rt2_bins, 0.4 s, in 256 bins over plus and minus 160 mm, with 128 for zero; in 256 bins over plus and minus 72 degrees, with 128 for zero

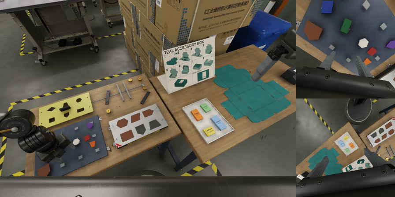R 383 -362 485, 0 0 -100, 0 100 0, 110. L 277 401 69, 0 0 -100, 79 -61 0, 63. Base. Head 0 54. Camera 123 0 742, 58 0 -81, 0 -100 0

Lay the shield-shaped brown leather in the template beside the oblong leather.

0 128 128 128 128 128 128 0 85 194 127 128 128 105 102 128 128 128 128 128
